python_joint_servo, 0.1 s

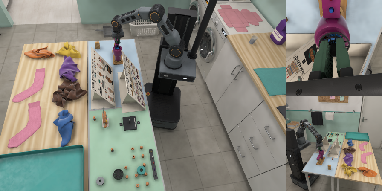R joints 101 33 90 0 57 -127, -34 -495 226, 0 -1 -100, -44 90 0, 10. Torso joints 558. Base. Camera 1254 -187 1347, -56 -1 -83, -13 99 7
arm.servo_j([1.761, 0.574, 1.566, -0.001, 0.995, -2.218])
arm.gripper.move(0.010)
torso.move(0.558)
base.move(0.000, 0.000, 0.000)

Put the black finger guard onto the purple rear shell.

arm.servo_j([1.762, 0.575, 1.565, -0.001, 0.996, -2.219])
arm.gripper.move(0.006)
base.move(0.049, -0.002, -0.075)
